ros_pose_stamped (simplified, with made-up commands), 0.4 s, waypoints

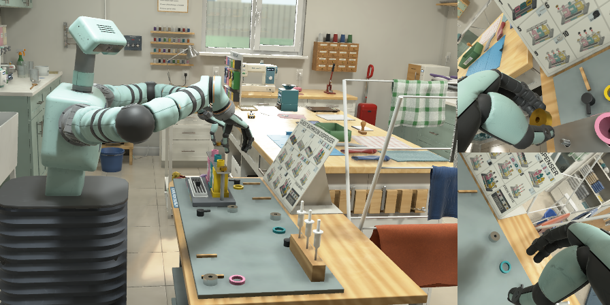R 494 -263 275, 0 0 -100, 94 34 0, 45, tips 13 10 104, 20 68 105, 5 68 105. L 527 254 176, 1 -2 -100, -91 -41 0, 19, tips 13 -22 105, 20 -52 105, 6 -54 106. Base. Camera 198 -1735 631, 18 95 -24, 98 -17 5
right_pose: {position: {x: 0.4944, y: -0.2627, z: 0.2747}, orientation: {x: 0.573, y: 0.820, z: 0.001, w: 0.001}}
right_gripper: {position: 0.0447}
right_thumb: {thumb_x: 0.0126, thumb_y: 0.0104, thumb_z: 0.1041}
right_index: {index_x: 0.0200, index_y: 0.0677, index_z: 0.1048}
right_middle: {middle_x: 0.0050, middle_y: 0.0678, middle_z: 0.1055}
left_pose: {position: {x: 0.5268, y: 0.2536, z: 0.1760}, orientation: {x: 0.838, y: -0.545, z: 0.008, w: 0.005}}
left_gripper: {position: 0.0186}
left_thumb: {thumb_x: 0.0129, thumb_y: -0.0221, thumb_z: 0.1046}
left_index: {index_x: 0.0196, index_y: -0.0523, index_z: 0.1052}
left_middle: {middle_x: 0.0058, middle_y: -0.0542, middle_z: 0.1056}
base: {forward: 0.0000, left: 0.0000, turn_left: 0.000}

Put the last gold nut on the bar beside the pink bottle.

right_pose: {position: {x: 0.4945, y: -0.2629, z: 0.2746}, orientation: {x: 0.573, y: 0.820, z: 0.002, w: 0.001}}
right_index: {index_x: 0.0201, index_y: 0.0680, index_z: 0.1048}
right_middle: {middle_x: 0.0050, middle_y: 0.0677, middle_z: 0.1055}
left_pose: {position: {x: 0.5103, y: 0.2454, z: 0.1842}, orientation: {x: 0.905, y: -0.426, z: 0.010, w: 0.008}}
left_gripper: {position: 0.0037}
left_thumb: {thumb_x: 0.0147, thumb_y: -0.0389, thumb_z: 0.0997}
left_index: {index_x: 0.0183, index_y: -0.0446, index_z: 0.1026}
left_middle: {middle_x: 0.0053, middle_y: -0.0454, middle_z: 0.1024}
